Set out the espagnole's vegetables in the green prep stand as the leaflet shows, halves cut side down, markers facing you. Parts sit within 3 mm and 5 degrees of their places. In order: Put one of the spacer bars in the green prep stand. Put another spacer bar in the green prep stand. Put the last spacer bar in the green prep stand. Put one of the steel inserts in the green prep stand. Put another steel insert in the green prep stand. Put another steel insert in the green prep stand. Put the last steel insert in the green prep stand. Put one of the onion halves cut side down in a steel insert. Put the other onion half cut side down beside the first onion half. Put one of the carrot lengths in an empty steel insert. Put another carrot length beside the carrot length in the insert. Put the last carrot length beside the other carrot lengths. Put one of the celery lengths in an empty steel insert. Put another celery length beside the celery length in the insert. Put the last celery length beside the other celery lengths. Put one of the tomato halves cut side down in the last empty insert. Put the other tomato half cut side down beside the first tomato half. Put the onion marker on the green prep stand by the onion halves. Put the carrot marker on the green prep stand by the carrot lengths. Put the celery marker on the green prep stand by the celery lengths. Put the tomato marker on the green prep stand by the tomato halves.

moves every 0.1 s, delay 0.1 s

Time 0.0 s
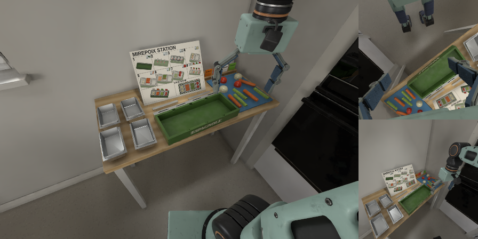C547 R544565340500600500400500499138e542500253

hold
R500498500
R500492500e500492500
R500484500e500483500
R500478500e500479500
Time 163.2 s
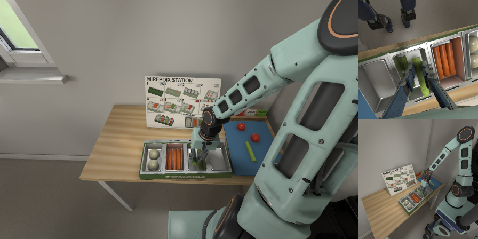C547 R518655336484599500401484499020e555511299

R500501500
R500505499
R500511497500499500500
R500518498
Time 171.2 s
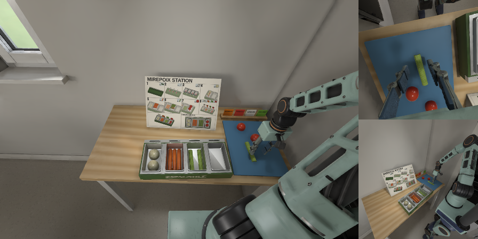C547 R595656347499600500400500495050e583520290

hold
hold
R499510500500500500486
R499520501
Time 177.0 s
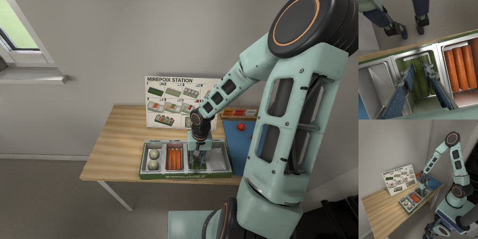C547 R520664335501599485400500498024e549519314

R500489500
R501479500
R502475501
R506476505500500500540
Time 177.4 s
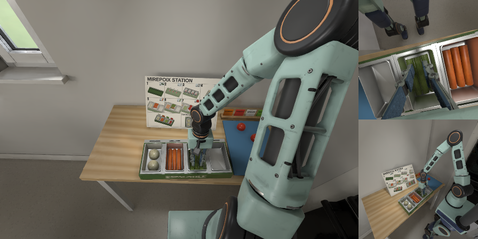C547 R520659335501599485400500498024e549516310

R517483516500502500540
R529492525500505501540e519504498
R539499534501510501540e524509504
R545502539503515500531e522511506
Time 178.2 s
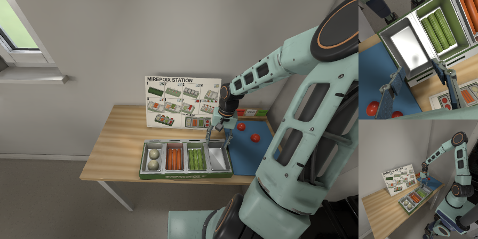C547 R550653361497600491404500529072e566521309

R547504540504518498500
R547504540503518497500
R547504541503517497500
R546503540504516497500
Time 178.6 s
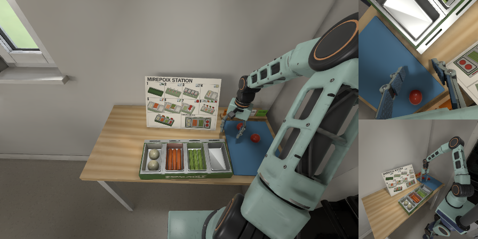C547 R569654377497600495414500551072e571527314

R544503537503514497500e513524514
R538503533503511498500
R528503525502506499500
R518501516501502499500
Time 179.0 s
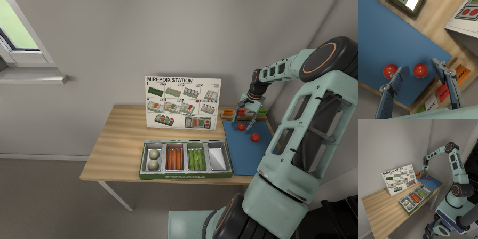C547 R588655393499600499427500568072e576538321

R508500508
R502500502
hold
hold
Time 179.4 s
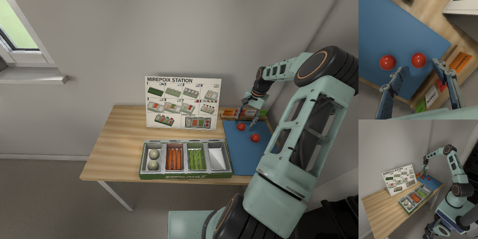C547 R593656397500600499428500569072e578542323

R499508501501500499493
R498516501
R498520500500500500500
R499519500
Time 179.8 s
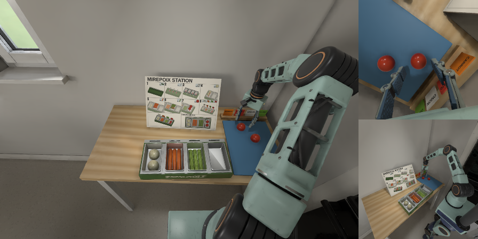C547 R592659397500600500428500569065e578543324

R499517500
R500512500
R500506500
hold
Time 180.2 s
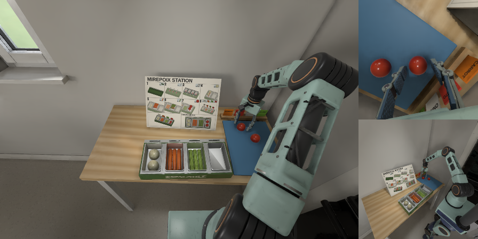C547 R592666397500600500428500569065e578547326

hold
R500500500500500500475
hold
hold
hold
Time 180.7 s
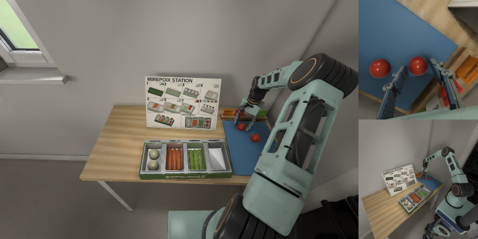C547 R592667397500600500428500569053e578547326

hold
hold
hold
hold
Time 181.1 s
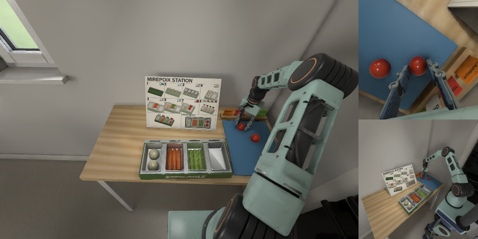C547 R592667397500600500428500569044e578547326

R499491497
R496483493
R489479480
R482480466
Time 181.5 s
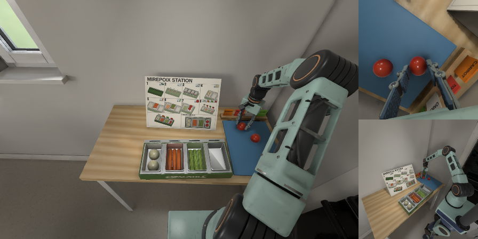C547 R591662395500600501428500569043e577540322

R476481455e491461470
R473483450499501501500
R470485448
R468486449499501501500
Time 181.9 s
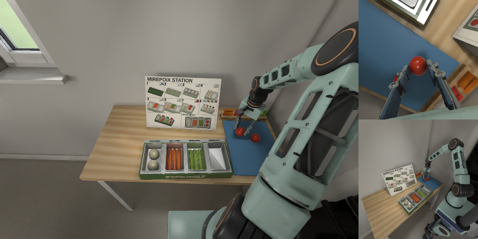C547 R582655377501600501428500570043e573527312

R466487450499502501500
R464489451
R461491454498501501500
R459494457
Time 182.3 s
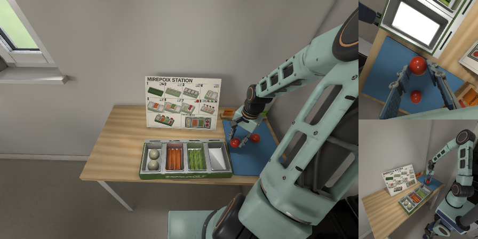C547 R565649353500600501430499571043e559510295

R460498462
R464503469499501500500
R475509481
R487513491499500501500
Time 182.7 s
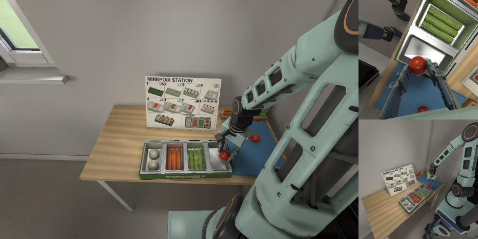C547 R550649338501600501430500572043e550506290

R496509497
hold
hold
R500500501
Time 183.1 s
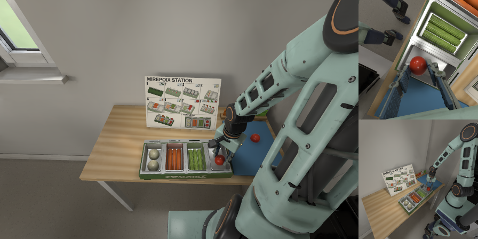C547 R546652336500600500430500572043e550507292

R500501501
R500505500e505503504
R499511500
R500517500
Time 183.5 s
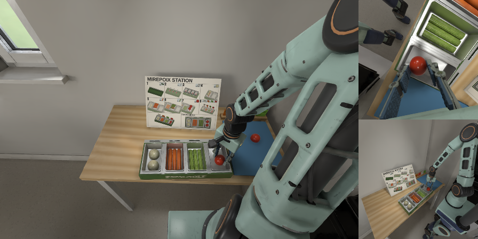C547 R547653336500600500430500572043e551507293

R500520500
R500519500
R500516500
R500511500
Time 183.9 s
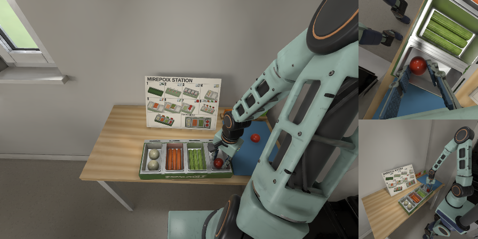C547 R546661336500600500430500572043e553511301

R500506500
hold
hold
R500500500
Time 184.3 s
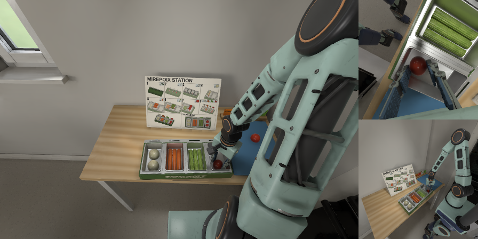C547 R546665336500600500430500572043e552513305

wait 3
R499500500500500500510
R499500500500500500504
R500498499
R501490499
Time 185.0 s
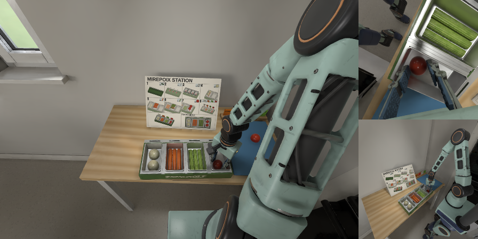C547 R546665336500600500430500572050e552513305

R500482500
R501476501
R503475503500500500524
R513482509
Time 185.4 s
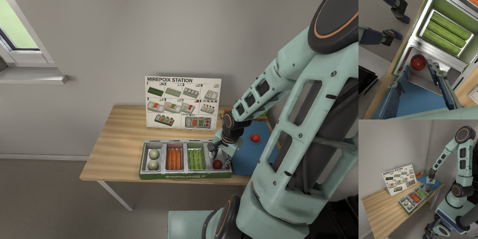C547 R547656336500600500430500572048e552508295

R525490517
R536497525500499501500
R544501530e530514510
R547503531500499500500e531517513
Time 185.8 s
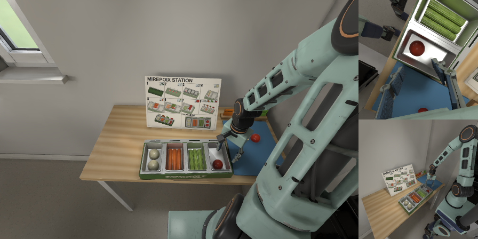C547 R557652343500600500430500571072e557509294

R548504532500498499500e529518514
R547504533
R548504533501499499500
R548503532501499499500
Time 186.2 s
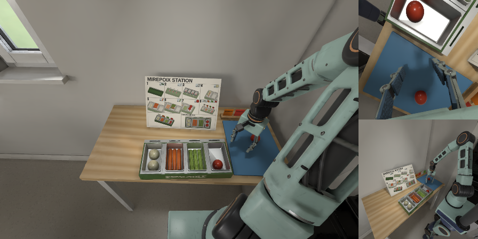C547 R580654359499600499428500570072e573520302

R548503531501499499500
R543503529501499499500
R538503526501499499500
R527502519
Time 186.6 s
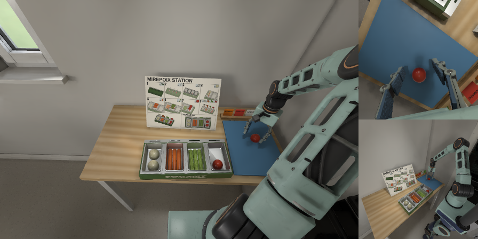C547 R598655371500600500427500569072e581528307

R517502512
R508501506
hold
R500499500500500500500
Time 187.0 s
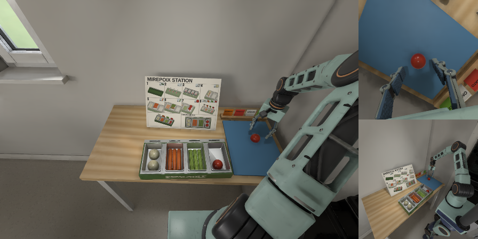C547 R606655377500600500427500568072e584534310

hold
hold
R499509500500499500493
R499517500e506509504
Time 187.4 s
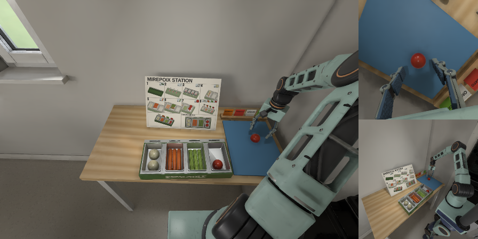C547 R607655377500600500427500568072e584534310

R500521500e506511505
R501520500e504510505
R500516500e503509505
R500511500e502506503
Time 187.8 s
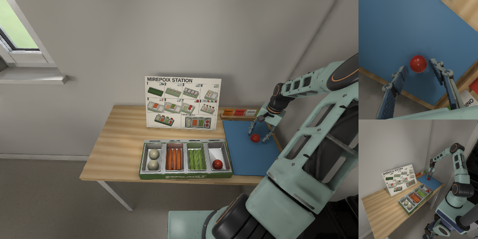C547 R607663376500600500426500568065e586538312

R500506500e501503502
R500502500e500500501
R500500500e500499500
Re500500499
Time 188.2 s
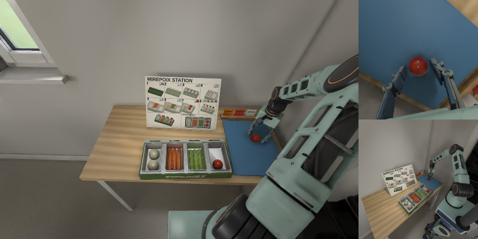C547 R607667377500600500426500568065e587540313

hold
R500500500500500500475
hold
hold
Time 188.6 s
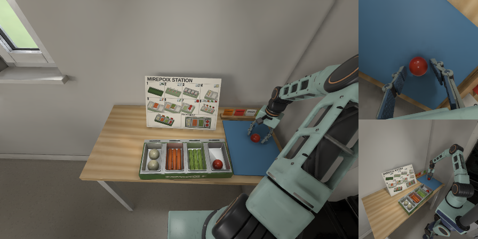C547 R607666377500600500426500568061e587540313

hold
hold
hold
hold
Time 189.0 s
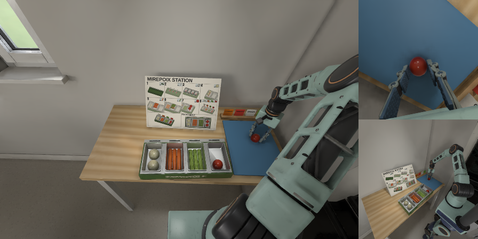C547 R607666377500600500426500568044e587540313

hold
R498492499
R495483496
R486479488
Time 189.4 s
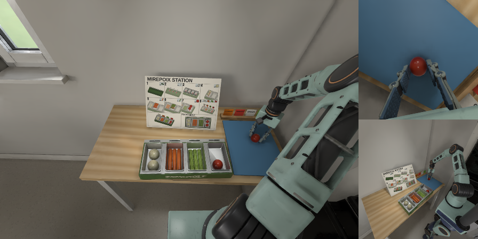C547 R606665376500600500426500568043e587539312

R476479480
R466480473
R460482469
R455484470e476471481
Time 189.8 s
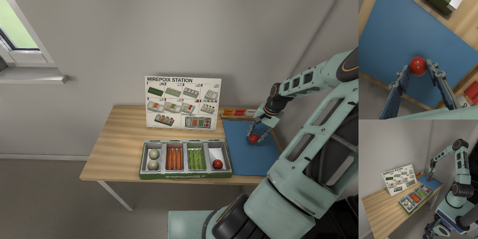C547 R596656368500600501426500568043e580527306

R454485473e476475483
R451487476e473478486
R449490480e473482489
R447493486e474486494
